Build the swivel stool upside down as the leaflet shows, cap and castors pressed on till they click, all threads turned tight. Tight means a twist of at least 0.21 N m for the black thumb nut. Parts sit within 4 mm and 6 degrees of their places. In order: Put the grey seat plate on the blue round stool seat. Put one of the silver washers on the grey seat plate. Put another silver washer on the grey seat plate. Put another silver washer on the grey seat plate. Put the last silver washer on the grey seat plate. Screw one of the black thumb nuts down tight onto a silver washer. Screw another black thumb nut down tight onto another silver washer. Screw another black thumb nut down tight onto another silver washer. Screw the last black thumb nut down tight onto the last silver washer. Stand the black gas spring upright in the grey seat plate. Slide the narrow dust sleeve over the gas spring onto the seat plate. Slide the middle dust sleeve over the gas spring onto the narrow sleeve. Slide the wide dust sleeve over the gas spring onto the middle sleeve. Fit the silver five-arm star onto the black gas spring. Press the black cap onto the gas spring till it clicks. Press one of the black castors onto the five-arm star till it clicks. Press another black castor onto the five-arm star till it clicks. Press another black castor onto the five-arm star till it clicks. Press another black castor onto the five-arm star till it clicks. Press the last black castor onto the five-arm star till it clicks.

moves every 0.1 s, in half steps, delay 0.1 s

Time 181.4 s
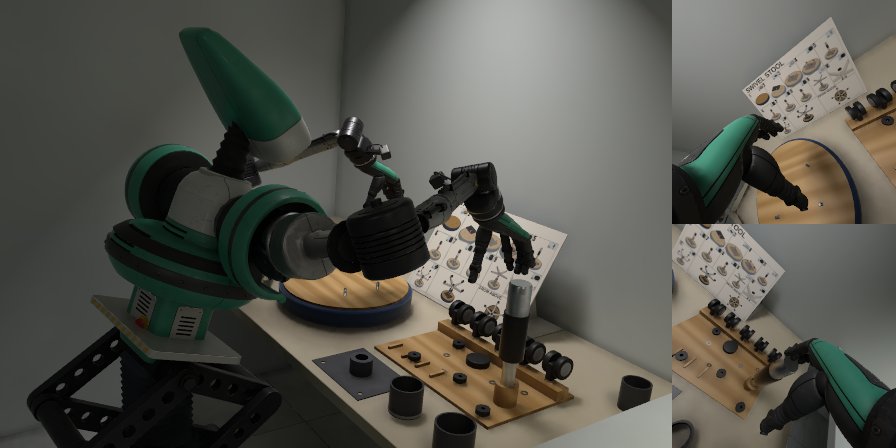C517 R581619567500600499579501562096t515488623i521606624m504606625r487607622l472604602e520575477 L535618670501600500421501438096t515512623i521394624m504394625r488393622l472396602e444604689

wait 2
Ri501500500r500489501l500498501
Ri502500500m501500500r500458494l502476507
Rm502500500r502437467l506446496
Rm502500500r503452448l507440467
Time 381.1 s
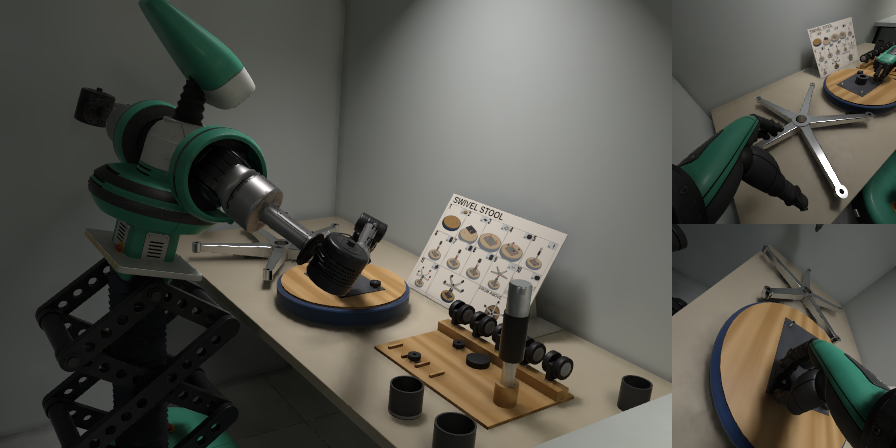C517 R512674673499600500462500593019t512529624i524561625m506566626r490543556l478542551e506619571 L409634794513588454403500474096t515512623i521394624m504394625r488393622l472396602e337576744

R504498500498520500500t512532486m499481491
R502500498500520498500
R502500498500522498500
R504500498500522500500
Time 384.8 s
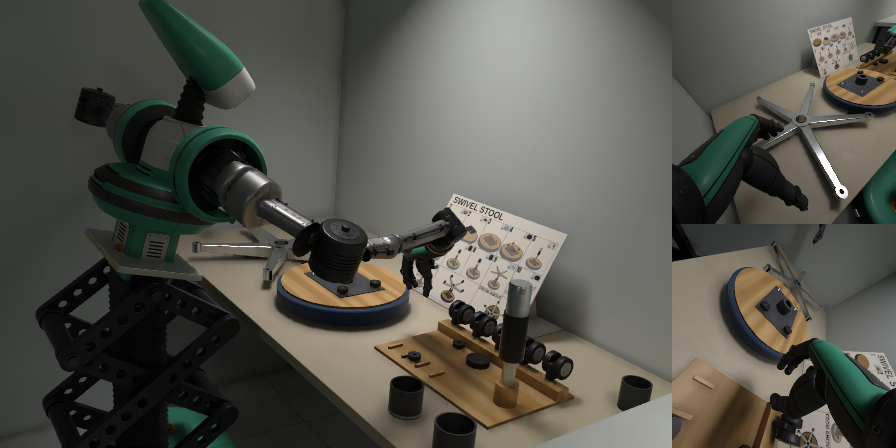C517 R560660642515598514445497584037t514521624i524572625m507573626r490540566l479539559e506609561 L410634794513588454403500474096t515512623i521394624m504394625r488393622l472396602e337576744

R593576441503482488500
R580580450501486490500
R562576459500488492500
R541562472500492492500
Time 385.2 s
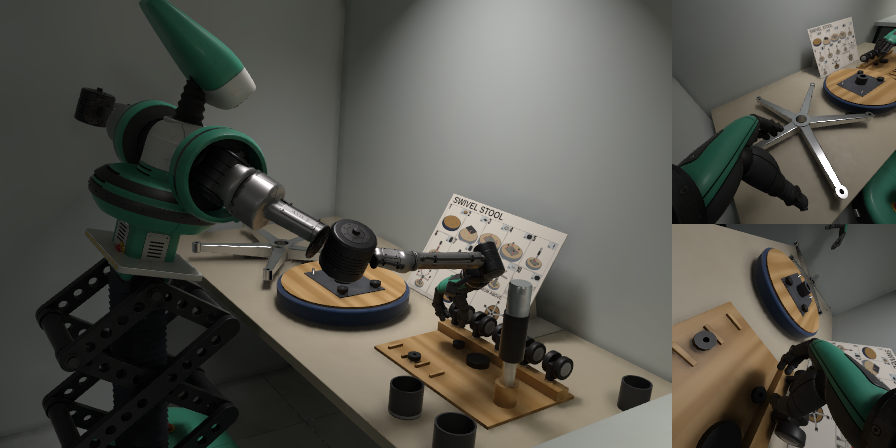C517 R578675631519596520434497575037t514521624i524572625m507573626r490540566l479539559e511613574 L410634794513588454403500474096t515512623i521394624m504394625r488393622l472396602e337576744

R523544485
R510524493
R504508500498500498500
hold
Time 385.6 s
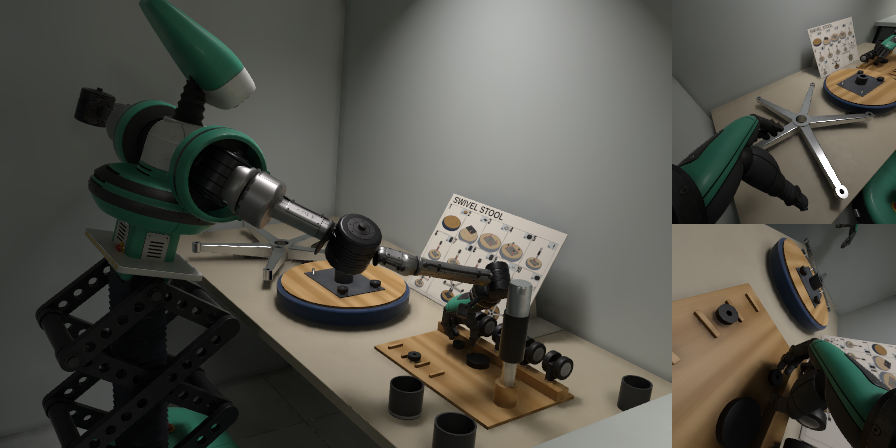C517 R582683628521596521432499573037t514521624i524572625m507573626r490540566l479539559e514614586 L410635794513588454403500474096t515512623i521394624m504394625r488393622l472396602e337576744

R500500500
hold
hold
R498504508500498500500
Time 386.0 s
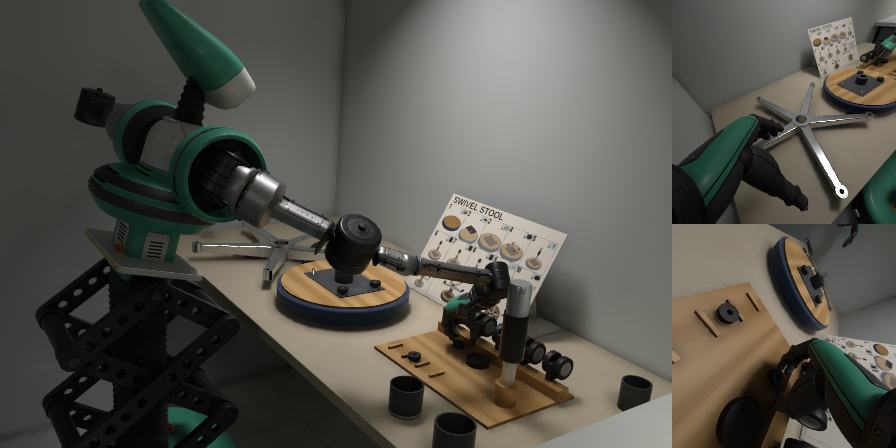C517 R582683628521596520432500573037t514521624i524572625m507573626r490540566l479539559e514614586 L410635794513588454403500474096t515512623i521394624m504394625r488393622l472396602e337576744

R495508516
R493516520
R493520518
R497522512500498500500
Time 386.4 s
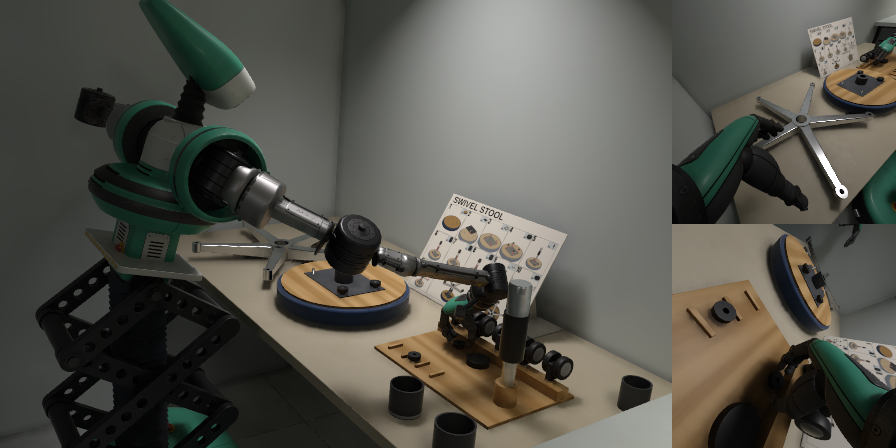C517 R581685631521596520431500573037t514521624i524572625m507573626r490540566l479539559e514615588 L410635794513588454403500474096t515512623i521394624m504394625r488393622l472396602e337576744

R498518504
R500512500
hold
Ri500502501
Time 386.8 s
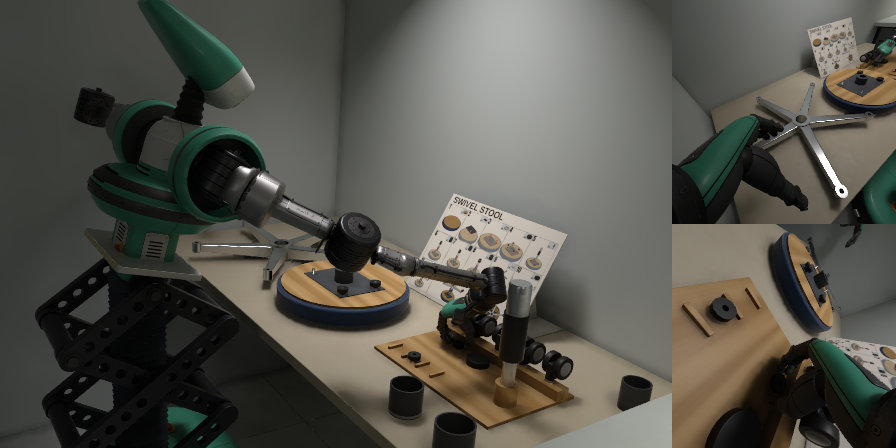C517 R581687633521595521431499572036t514521624i523571625m507573626r490540566l479539559e514615592 L409634794513588454403500474096t515512623i521394624m504394625r488393622l472396602e337576744

hold
hold
Rt500505500i501497501m500494500
hold
Rt500505500i500496500m500494499
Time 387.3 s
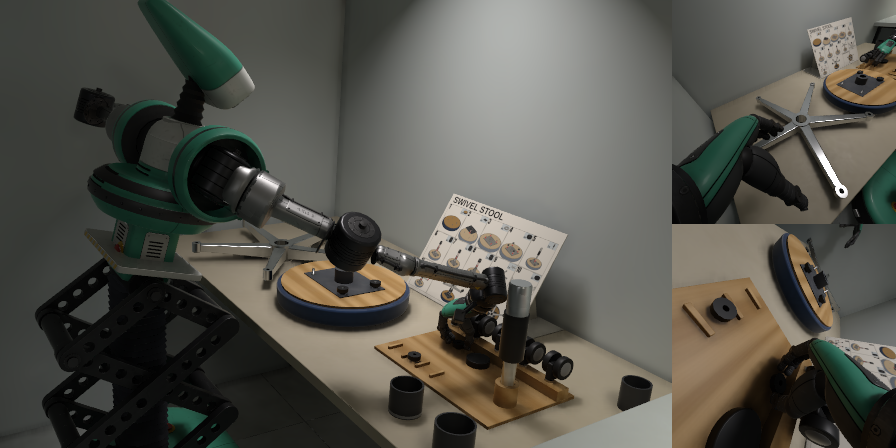C517 R581687633520596521431499572032t515523624i523570625m507569626r490540566l479539559e514615593 L409635794513588454403500474096t515512623i521394624m504394625r488393622l472396602e337576744

Rt500504500i500494500m500494500
R502512498t500504500m500495500
Rt500504500m500495500
Rt500499500i500493500m500500499
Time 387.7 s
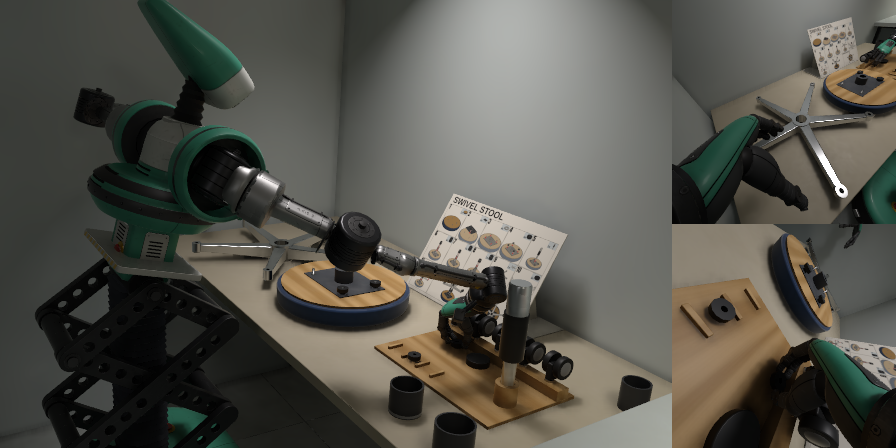C517 R581687633520596522431498572024t515527625i524569626m507564626r490540566l479539559e514615593 L409635794513588454403500474096t515512623i521394624m504394625r488393622l472396602e337576744

Ri500492499
Ri500491499
Ri500491499
hold
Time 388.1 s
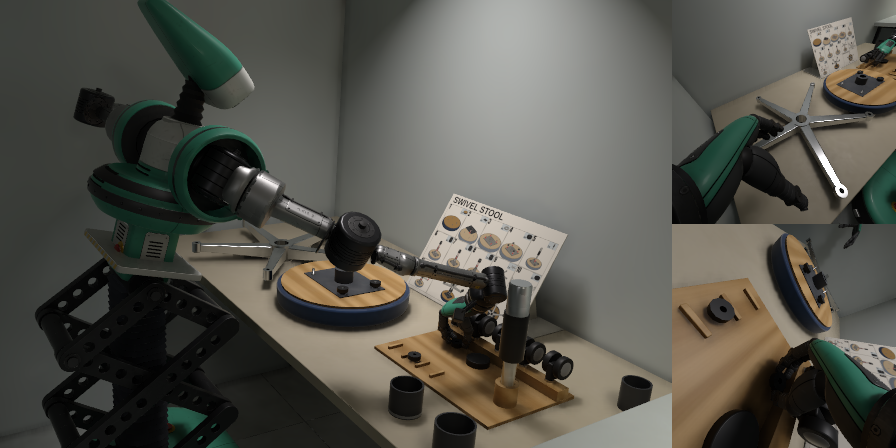C517 R581687633520595522431498572025t515526625i524566627m507564625r490540566l479539559e514615593 L409635795513588454403500474096t515512623i521394624m504394625r488393622l472396602e337576744

Ri499490499
Rt501505499i499493498m500499500
Rt501512497i498490497m499496499r500500498l500501498
Rt502518495i498488495m499493497r500500497l501500497
